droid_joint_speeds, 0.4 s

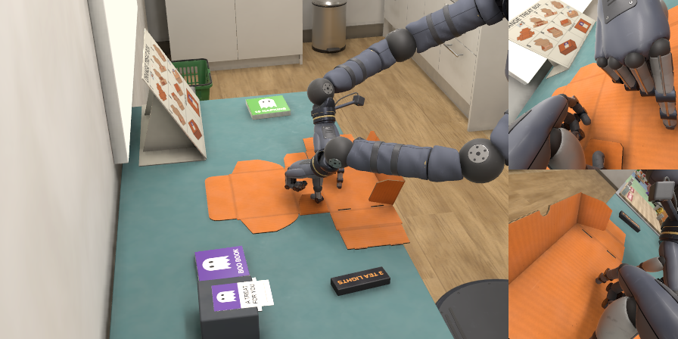R joints 56 24 -69 64 94 -64 -68, 566 -68 13, 1 1 -100, -6 100 0, 72, tips 16 -13 122, 16 104 124, 6 44 74, -10 40 66, -22 39 60. L joints 50 14 -55 56 66 -44 -29, 660 23 10, 8 -11 -99, -61 78 -14, 26, tips 18 -18 107, 16 -75 108, 7 -43 74, -10 -40 67, -22 -39 60. Torso joints 745. Base. Camera 875 1506 952, -5 -87 -50, -100 8 -4

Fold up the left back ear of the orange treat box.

[0.00, 0.01, 0.00, 0.01, 0.00, 0.00, 0.01, 0.41, 0.000, 0.000, 0.000, 0.000, 0.000, 0.000, 0.000, 0.000, 0.000, 0.000, 0.000, 0.000, 0.000, 0.000, 0.000, 0.05, 0.29, 0.08, 0.42, 0.03, -0.25, 0.16, 0.73, -0.003, 0.000, 0.000, 0.000, 0.000, 0.000, 0.000, 0.000, 0.000, 0.000, 0.000, 0.000, 0.000, 0.000, 0.000, 0.000, 0.000, 0.000, 0.000]
